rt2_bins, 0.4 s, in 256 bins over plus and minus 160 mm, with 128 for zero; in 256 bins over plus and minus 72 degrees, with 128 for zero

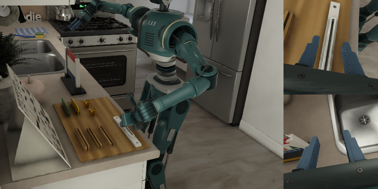R 406 -416 276, 75 0 -66, 0 -100 0, 43. L 392 414 55, -1 -77 -63, -100 1 0, 40. Base. Camera 880 1464 696, -42 -81 -40, -90 44 6

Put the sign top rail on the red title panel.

0 128 128 128 128 128 128 156 128 124 107 129 127 128 162 128 128 128
